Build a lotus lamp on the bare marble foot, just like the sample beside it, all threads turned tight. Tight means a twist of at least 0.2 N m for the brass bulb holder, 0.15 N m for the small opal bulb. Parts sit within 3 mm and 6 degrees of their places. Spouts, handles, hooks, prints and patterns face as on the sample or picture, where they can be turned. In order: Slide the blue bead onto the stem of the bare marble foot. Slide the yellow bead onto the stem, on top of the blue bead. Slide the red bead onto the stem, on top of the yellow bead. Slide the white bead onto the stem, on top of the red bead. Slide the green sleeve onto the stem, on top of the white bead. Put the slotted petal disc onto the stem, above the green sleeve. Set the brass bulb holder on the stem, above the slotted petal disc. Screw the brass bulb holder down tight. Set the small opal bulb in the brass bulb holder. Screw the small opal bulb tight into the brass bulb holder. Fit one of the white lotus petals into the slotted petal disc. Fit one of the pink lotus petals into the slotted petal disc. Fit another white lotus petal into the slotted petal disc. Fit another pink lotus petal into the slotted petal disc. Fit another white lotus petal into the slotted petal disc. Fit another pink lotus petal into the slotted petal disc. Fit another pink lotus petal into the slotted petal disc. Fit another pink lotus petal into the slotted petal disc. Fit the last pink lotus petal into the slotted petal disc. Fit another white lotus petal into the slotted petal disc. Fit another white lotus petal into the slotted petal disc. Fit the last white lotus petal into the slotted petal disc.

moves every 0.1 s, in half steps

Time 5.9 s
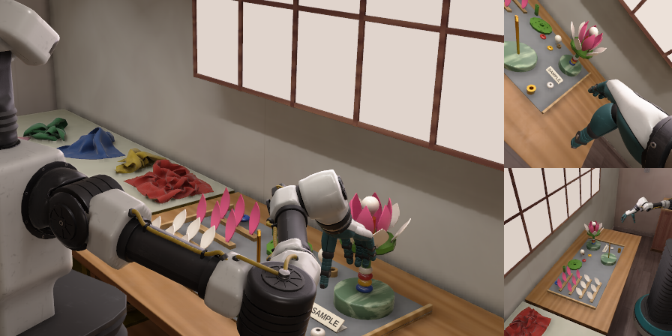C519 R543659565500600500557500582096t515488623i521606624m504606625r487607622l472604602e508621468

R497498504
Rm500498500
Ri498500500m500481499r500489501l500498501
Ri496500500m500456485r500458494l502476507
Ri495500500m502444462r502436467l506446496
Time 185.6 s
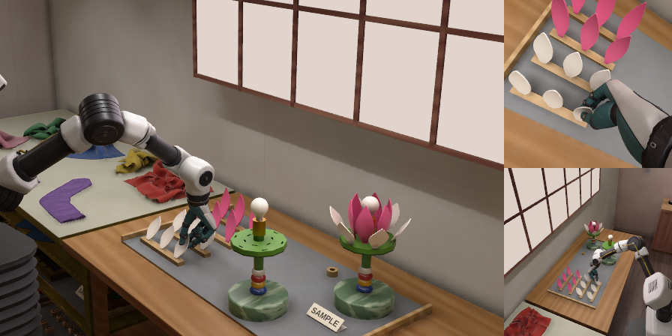C519 R455710706448584485567551553000t515539624i524552626m506553625r490540563l479539557e411610661

hold
hold
hold
R498482500
R498468500m500499500r500501499l500500499
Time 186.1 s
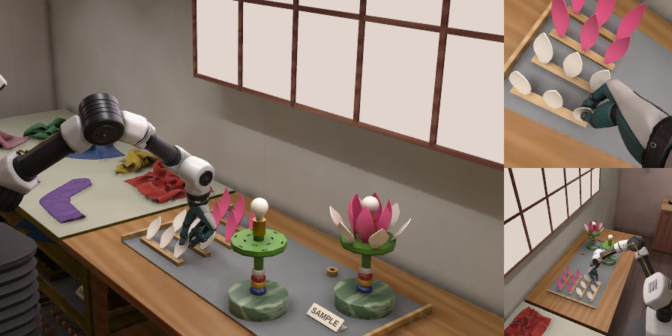C519 R455710706448584485567551553000t515539625i524551626m506552625r490540562l479540556e411610661

R500458502500500500500
R498460500
R498472500
R496484499
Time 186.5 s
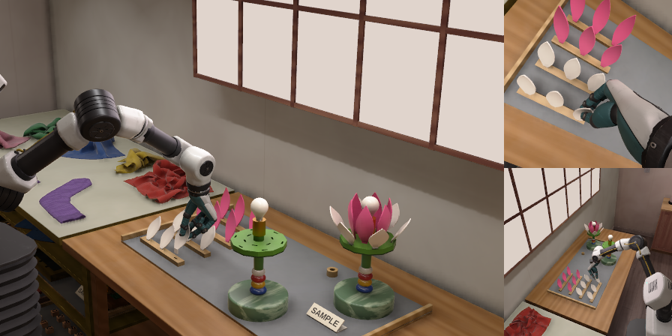C519 R456703706448584485567551553000t515539625i524551626m506553626r490541561l478540555e409607660

hold
hold
hold
R502488490500490500500
R507478479500476498500
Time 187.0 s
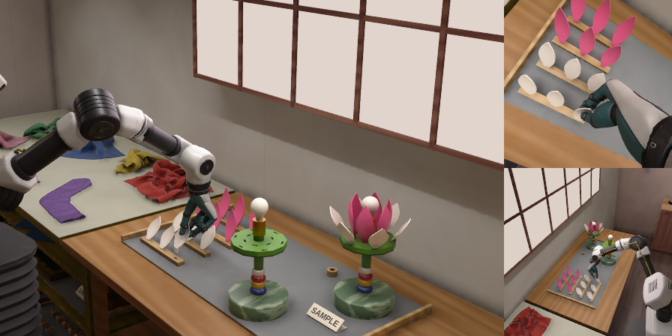C519 R456702706448584484566552554000t515539625i524551626m506553626r490541561l478540555e408607660

R516464462500458498500
R521452447499444496500
R524444437499434496500
R525442433501430496500
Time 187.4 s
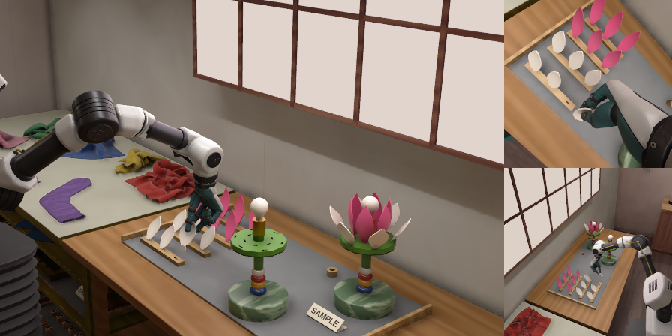C519 R461694696458585467545550574000t515539625i524551626m506553626r490541561l478540555e408608656

R525442433500430498500
R525440433500428498500
R525442433500428498500
R525440431500428498500t502506498i500498499m500497499
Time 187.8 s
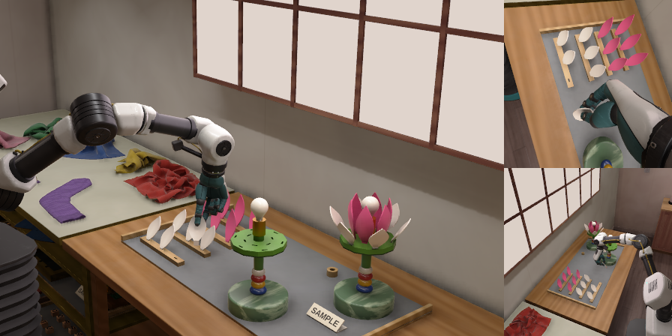C519 R467684682479586453507549587000t514539625i524551626m506553626r490541561l478540555e408608653

R525440429500428498500
R525440431500428498500
R525442431500428498500
R525444431500428498500
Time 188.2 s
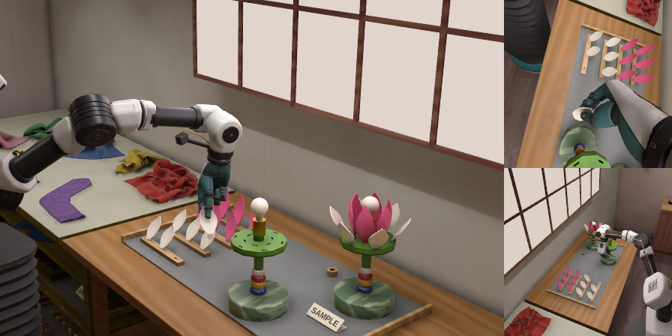C519 R474673668504586450466549581000t515539625i524552626m507553626r490541561l478540555e408608652

R525446429498428498500
R525452431498428500500
R524464439500436500500
R522476451500444500500
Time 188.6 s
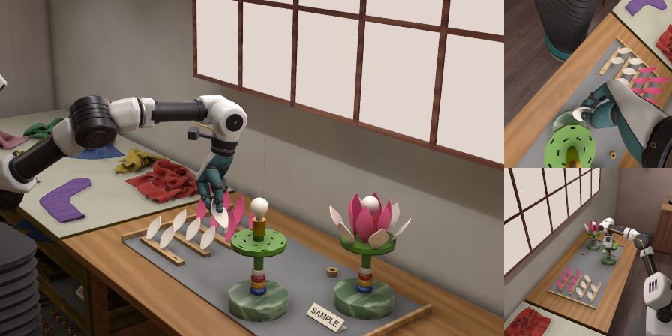C519 R480664655527586458433549557000t515539625i524552626m507553626r490541561l478540555e408609651

R516486466500456500500
R510492475500466500500
R504496485502478500500
R502498490500486500500
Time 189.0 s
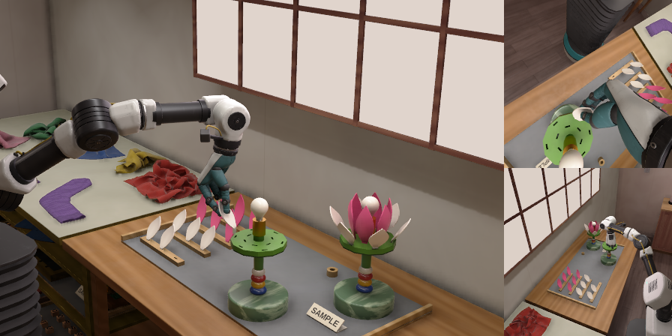C519 R484663650536587466421548539000t515539625i524552626m507553626r490541561l478540555e409611650

R499498496500492500500
hold
R496496499500498500500
hold
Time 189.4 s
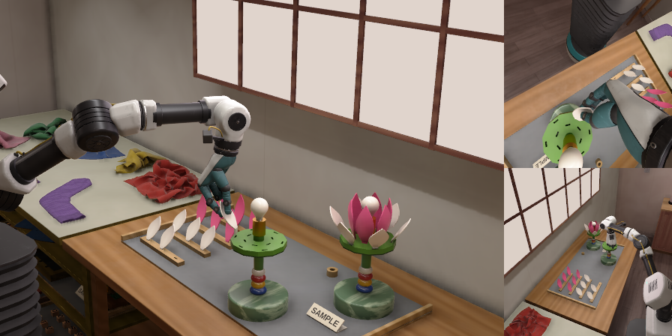C519 R484663650538587468420548536000t515539625i524552626m507553626r490541561l478540555e409611651

hold
hold
R494502501500494502500
R492506501501488504500
R494510501
